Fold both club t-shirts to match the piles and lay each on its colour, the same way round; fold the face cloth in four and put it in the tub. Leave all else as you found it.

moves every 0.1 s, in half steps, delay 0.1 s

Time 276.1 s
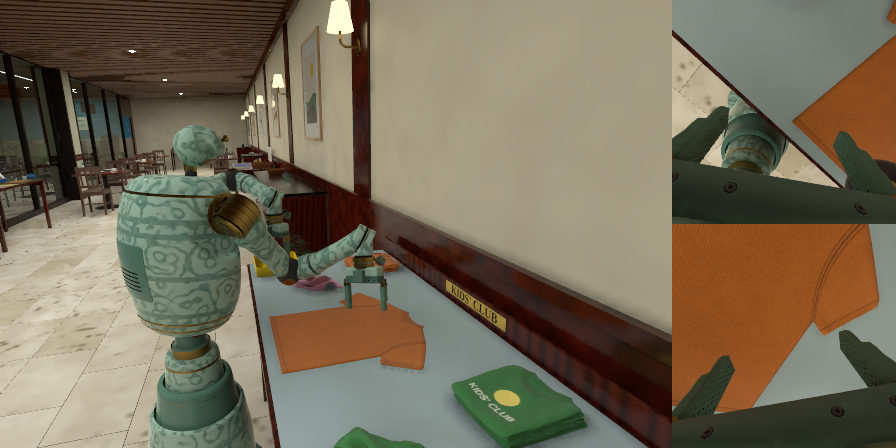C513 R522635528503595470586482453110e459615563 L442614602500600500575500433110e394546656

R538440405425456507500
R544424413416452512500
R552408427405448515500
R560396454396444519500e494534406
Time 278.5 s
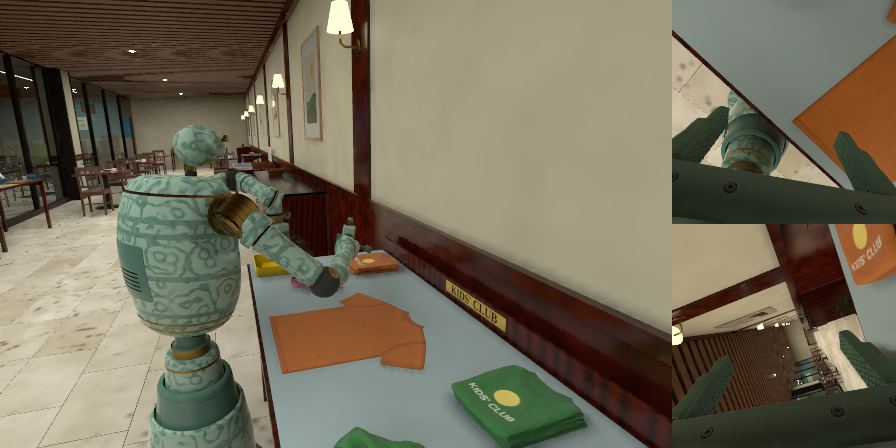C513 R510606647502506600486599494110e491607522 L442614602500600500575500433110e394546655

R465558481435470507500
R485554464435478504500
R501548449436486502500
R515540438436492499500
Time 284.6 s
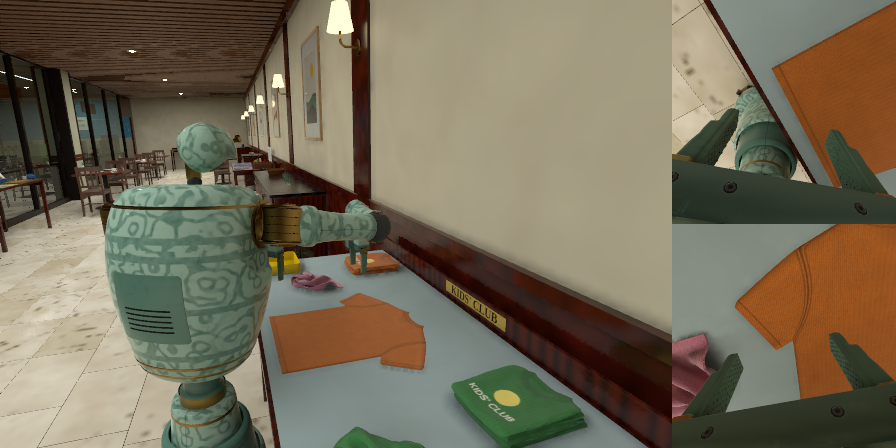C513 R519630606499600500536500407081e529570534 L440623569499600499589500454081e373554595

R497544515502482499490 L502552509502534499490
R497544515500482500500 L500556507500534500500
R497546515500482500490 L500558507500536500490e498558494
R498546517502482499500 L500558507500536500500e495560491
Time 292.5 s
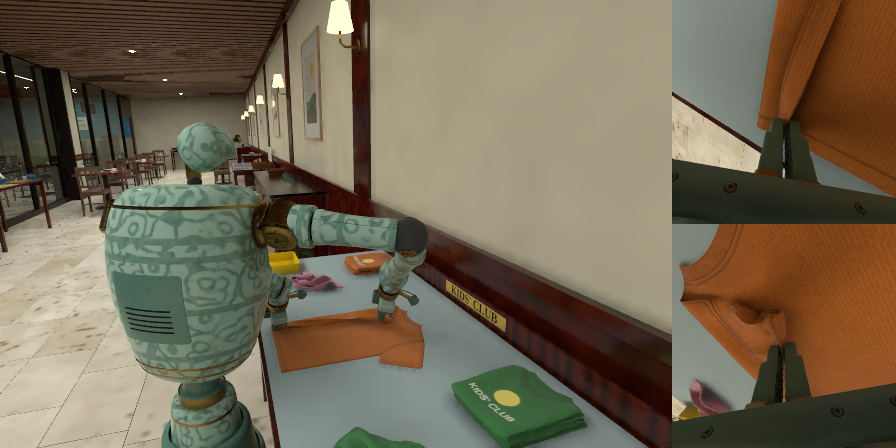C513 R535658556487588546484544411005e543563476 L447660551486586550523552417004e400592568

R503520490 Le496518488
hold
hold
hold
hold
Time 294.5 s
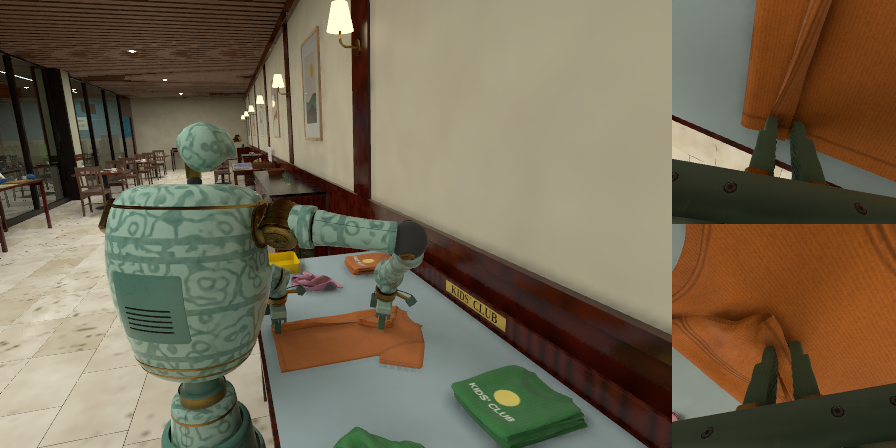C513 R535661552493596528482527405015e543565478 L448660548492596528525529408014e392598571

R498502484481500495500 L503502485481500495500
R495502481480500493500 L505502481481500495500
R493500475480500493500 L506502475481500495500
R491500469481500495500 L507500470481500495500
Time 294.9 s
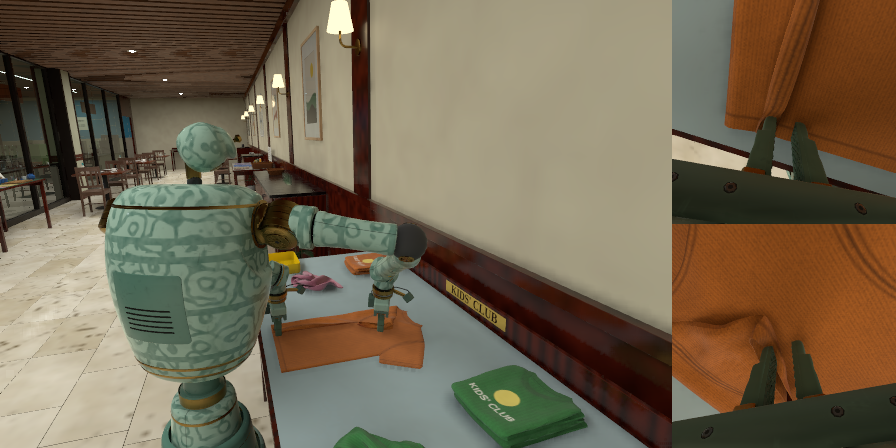C513 R534662548497599514483513402018e543567480 L449661545496599514526514405017e388600572

R492498463481500495500 L508498468481500495500
R492494461482500496506 L507496470481500495506
R496488468489500499500 L505490481
R496480478494500499510 L502482493496500498510e500500500
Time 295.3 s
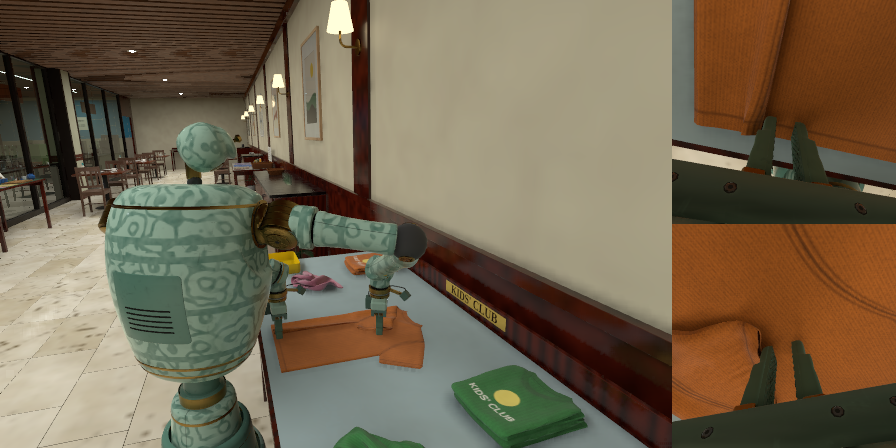C513 R532661541500600501483501401024e543567480 L451661539500600500526500404017e386603571

R498472484 L502474503e502494506
R499464488500500500500 L500470507500500500512
R500460493 L500466510
R501458494500500500504 L500464510
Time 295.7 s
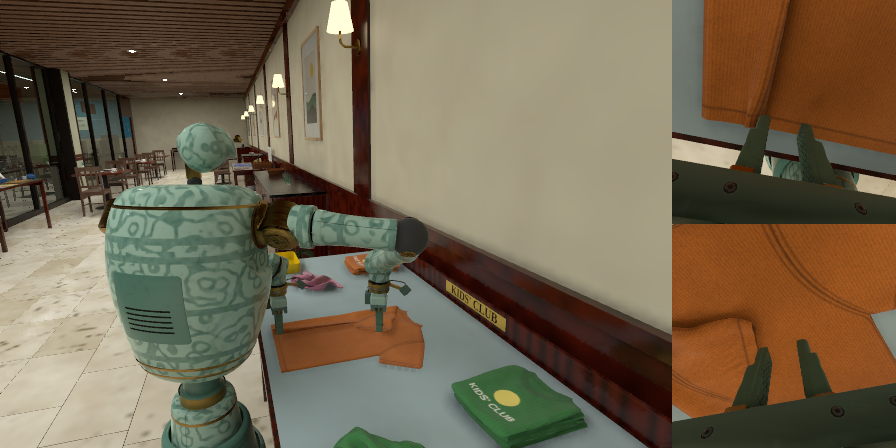C513 R532655538500600500483500402028e543563477 L451655539500600500526499404029e386602572

R499460496 L500466513
R499466498 L499470516
R499480498
L500494503500500500503
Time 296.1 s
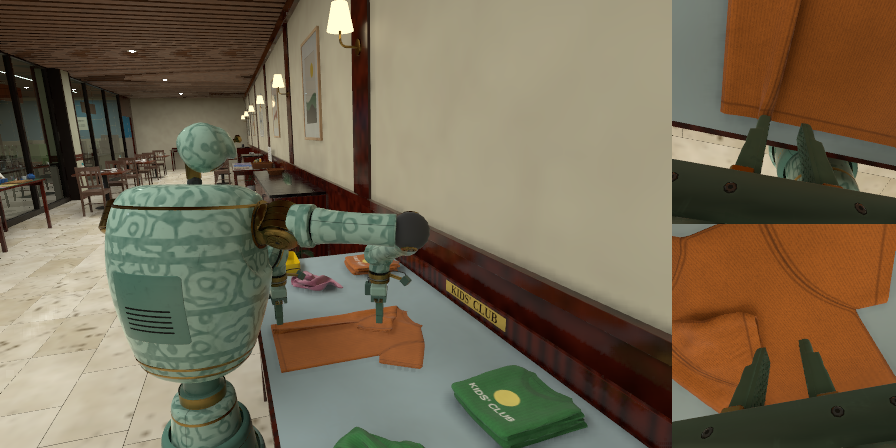C513 R532647537500600500483500402032e543559474 L451649542500600500526500404029e387597576

hold
hold
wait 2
B498499501
B492496502
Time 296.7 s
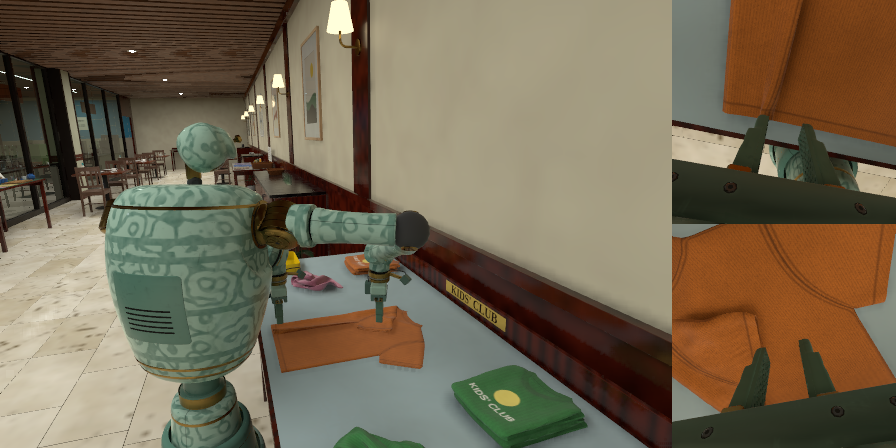C513 R532647537500600500483500402032e543558474 L451648542500600500526500404032e387596576

B484492505
B476487508
B469483510
B464481511
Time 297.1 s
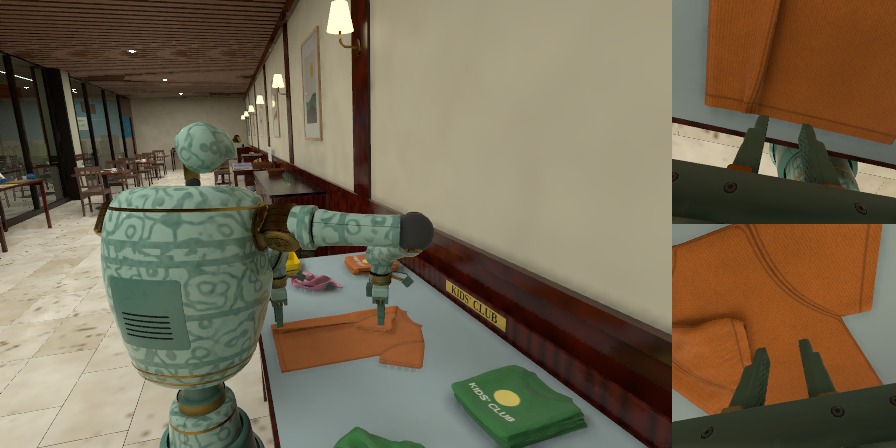C513 R533647531500600500484500401032e545558469 L452648535500600500528499404032e387596569

B461479512
B460478513
B461478513
B463480512
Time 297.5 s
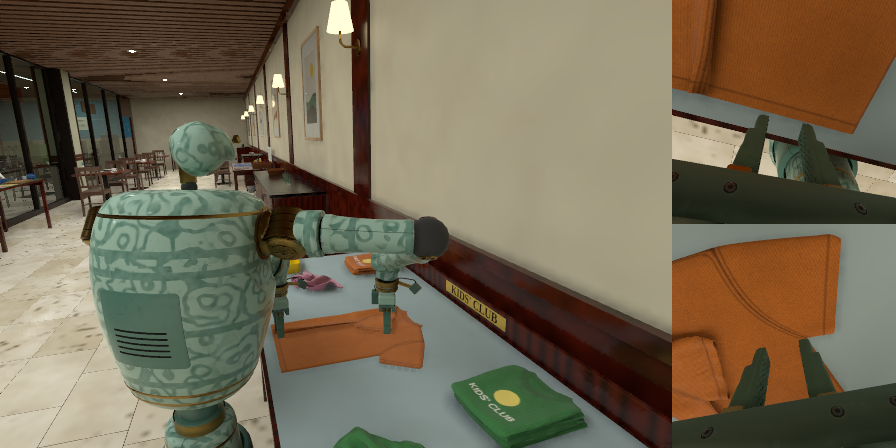C513 R536647517500600500488500401032e550558456 L455648518500600500531500405032e389597551

B468483510
B474486508
B481490506
B490495504
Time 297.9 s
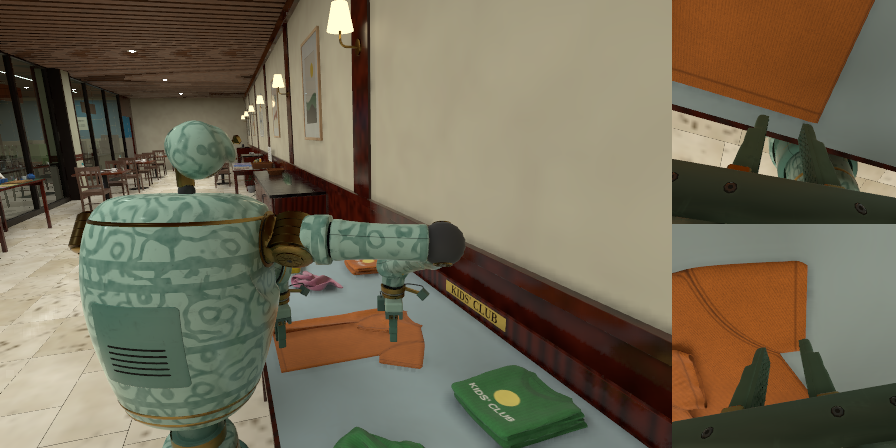C513 R539647507500600500491500400032e555558445 L458648505500600500534500406032e390596535

hold
hold
L498500501
hold
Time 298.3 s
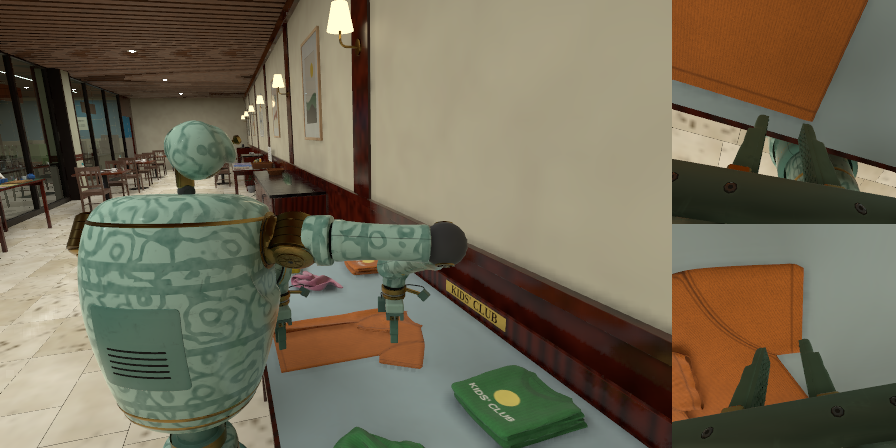C513 R539647506500600500491500400032e555558444 L458648504500600500535500406032e391596532

hold
hold
hold
R508516494500506500500 L504514492500502500497
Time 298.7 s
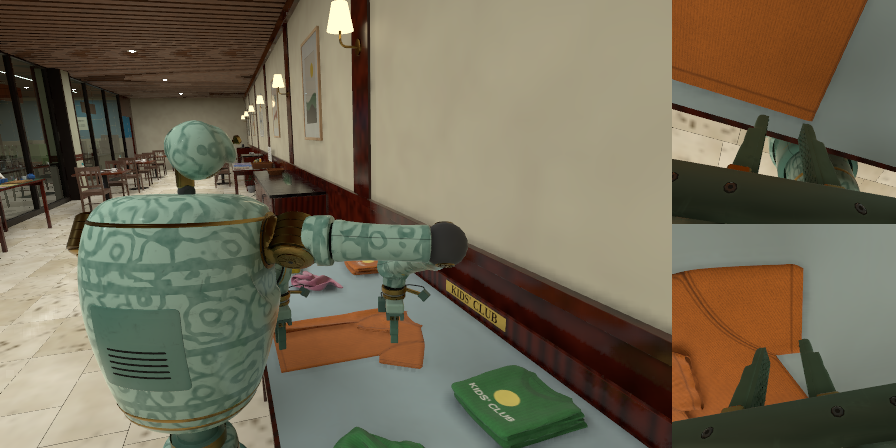C513 R539647506500600500491500400032e555558444 L458648504500600500534500406032e391597532

R519536488500510500497 L508530484500506500496
R528552484500514500500 L512544476500508500500
R532558483500518500500 L513550475500508500500
R528554484500518500500 L512546476500508500500
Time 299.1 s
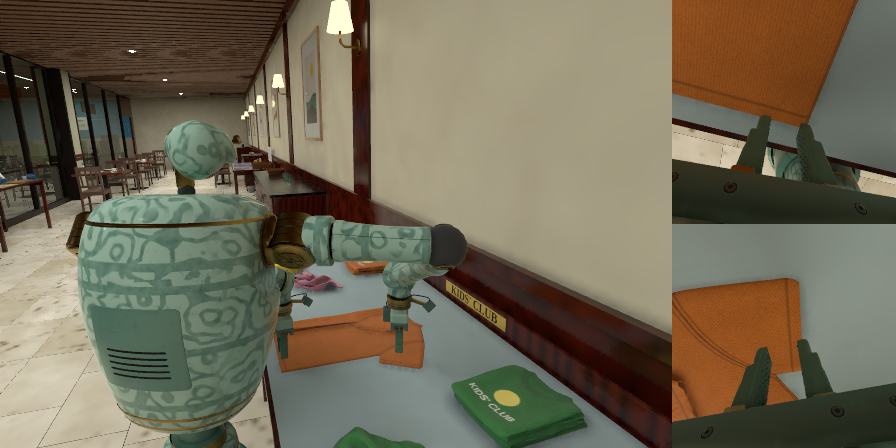C513 R543655504500600500483500401029e555560444 L460655501500600499531500405028e392600529

R523542487500514500500 L510538480502508499500
R512524493 L504522489
R505508496
L499500498500500500500
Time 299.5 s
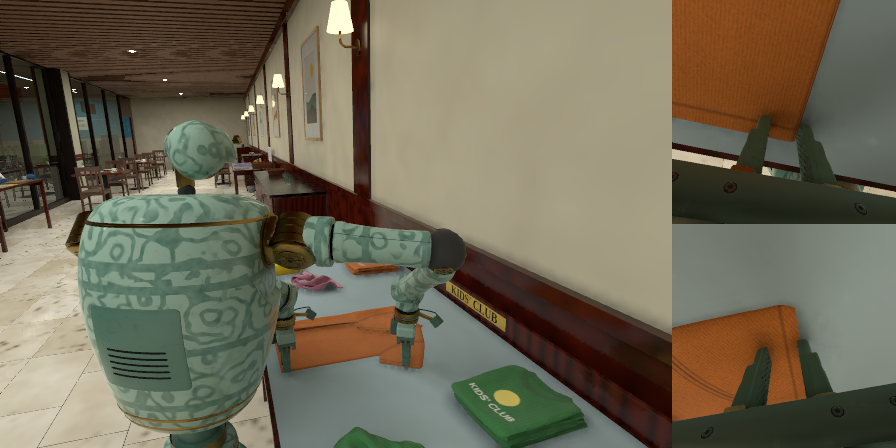C513 R547663501500600500475499403029e555563446 L462662497500600500527500404028e394604524

L500498500
hold
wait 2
L499500498
R499502498 L499502498
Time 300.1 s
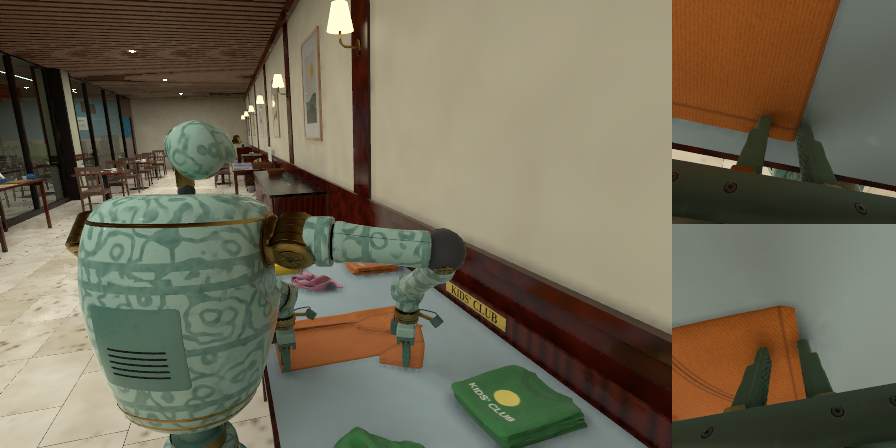C513 R547663501500600500475500403029e555563446 L462662497500600500527500404028e394604524

R499504498 L499506498
R500506500 L498506501
R500504500 L498504501
R500504500500500500497 L500504500500500500497
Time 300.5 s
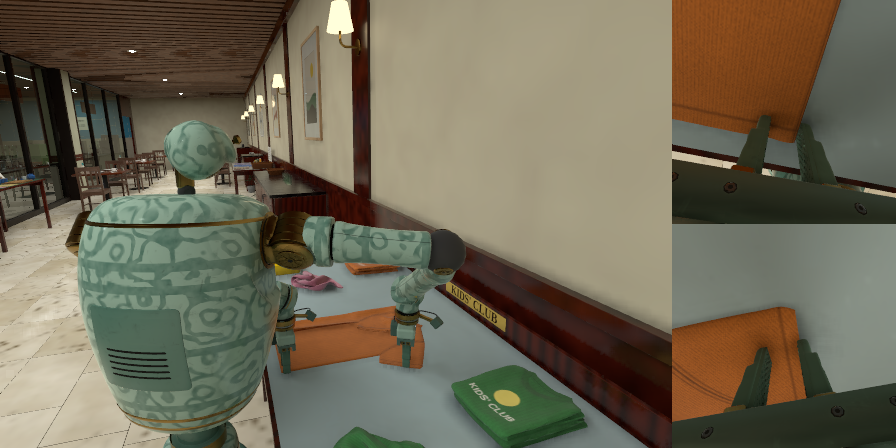C513 R547664501500600500475500403029e555563446 L462663497500600500527500404028e394605524

R500504500 L500506500
hold
hold
hold
R498504501500500500494 L500504500500500500494
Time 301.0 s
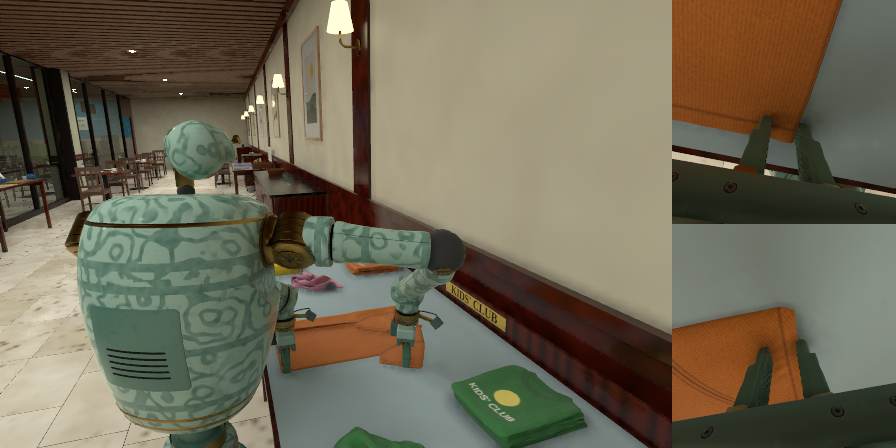C513 R547664501500600500475500403026e555563446 L462663497500600500527500404026e394605524

R500504503 L500504503
R501504504500500500494 L498504504498500501494
R500504507 L496504505
R502504506500500500495 L498504507500500500495
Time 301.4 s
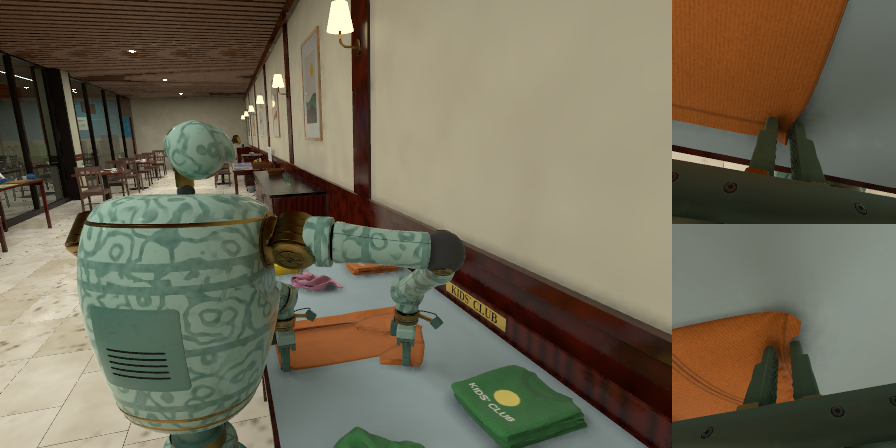C513 R547664502500600499475500403014e555564446 L462663498500600500527500404014e394605524

R502504506 L498504507
R502504506500500500497 L498504507500500500497
R502504506 L496504508
R502504506 L496506508
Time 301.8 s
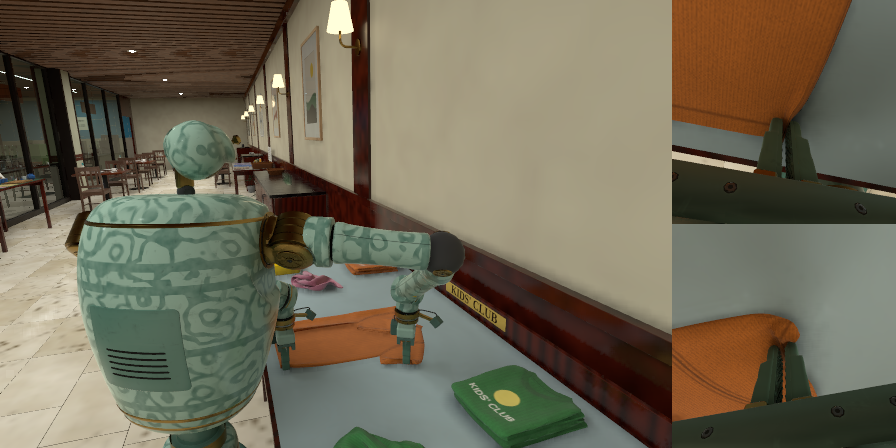C513 R548664503500600499475500403005e555564447 L461663499500600500526500404005e393605524

R502504506 L498506507
R502504506 L498504507
L498506507500500500490
L498506504
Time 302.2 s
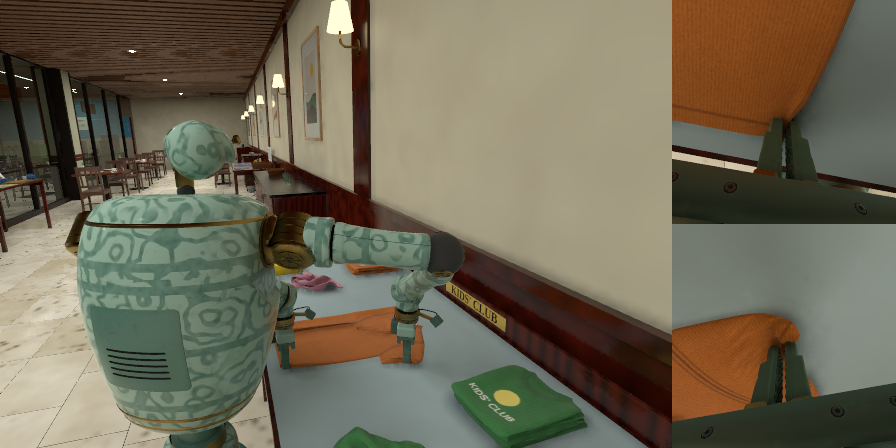C513 R548664504500600499475499403005e555565447 L461663500500600500526500404004e393604525

hold
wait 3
R498488504500498500500 L498498501497498500500
R499470508500494500500 L498490504494498499500
R497456512497490500500 L498484507492500499500
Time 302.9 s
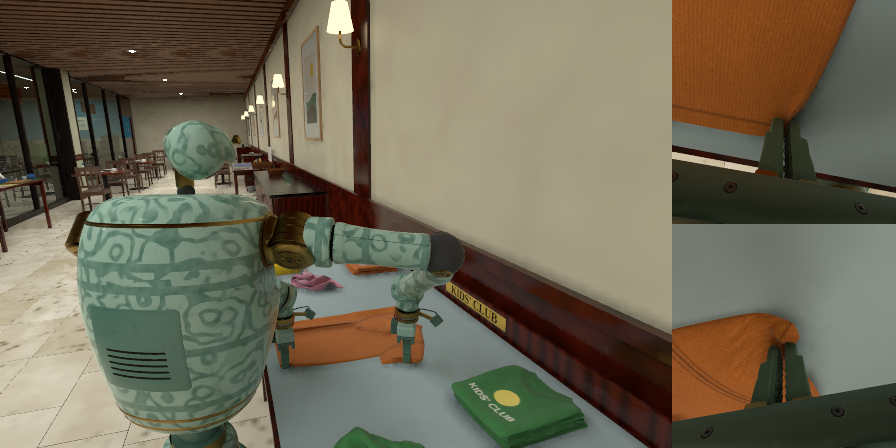C513 R548663504500600499476499403005e555565447 L461663500500600499527499404004e392604525

R495450516497488500500 L496478505490500497500
R493448520497486500500 L498476507490500497500
R491446527497484500500 L497476510490498497500
R490450533494484499500 L497480512488500497500
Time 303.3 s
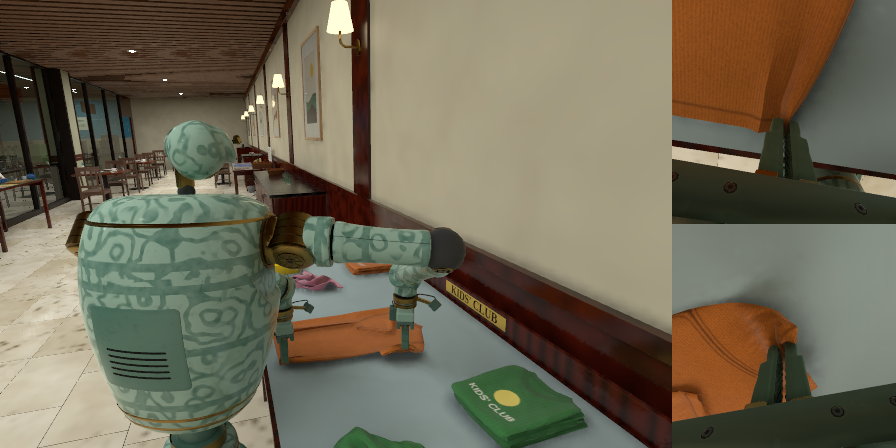C513 R547653508501600498484498401005e556562447 L460659502502600493527493404004e390603528

R488456540494482499500 L495482514486500495500
R486460551493478500500 L493484520488500497500
R482462562493474500500 L491484525488500497500
R479466571493472500500 L490486530486500498500
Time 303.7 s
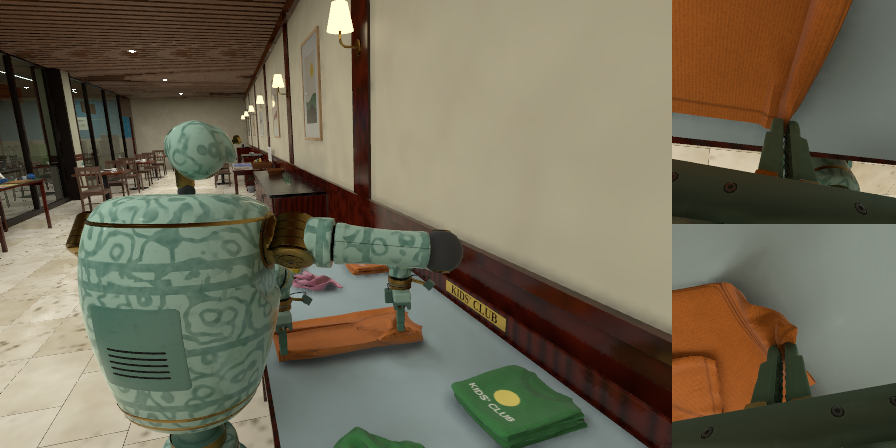C513 R545644516501600494498494400005e555565452 L460655505504599484527483405004e386602530

R477470578494472499500 L490488533485500497500
R477478581494472499500 L491492535486498495500
R477490581494472499500 L490496533486498495500
R477504581493472498500 L489502531484500495500
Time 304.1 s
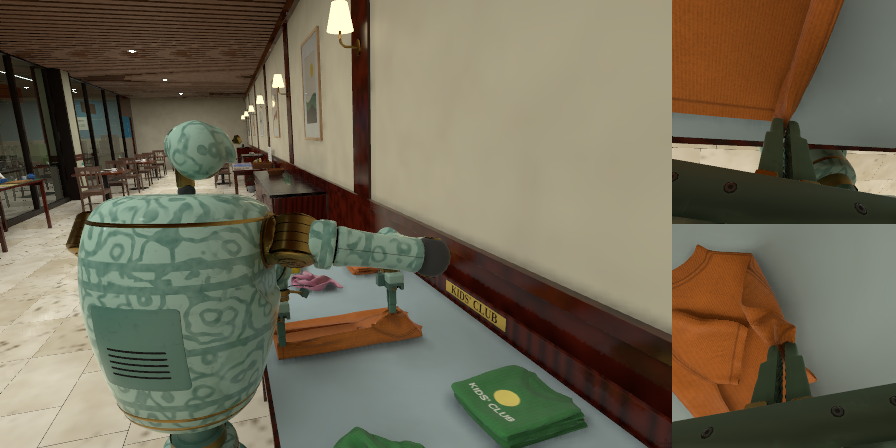C513 R540638532503599490518489402005e553573468 L458652512507596474526473407004e381602533

R477518578495472496500 L490506530484500495500
R479530574495472496500 L490510530484500495500
R480536569496472495500 L492512526484500495500
R482540562496474495500 L493514523484500495500
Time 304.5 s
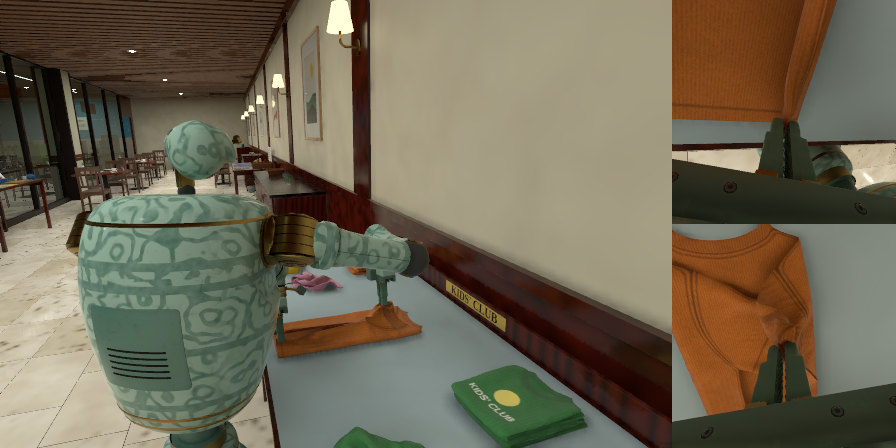C513 R536641549506599485538484409005e544580486 L456653519510592463525461411004e378603533

R484542555496476495500 L491514522485500497500
R488542547498480497500 L492514519488500497500
R491544540498482497500 L494516515489500496500
R492544532496484498500 L495518514490500497500
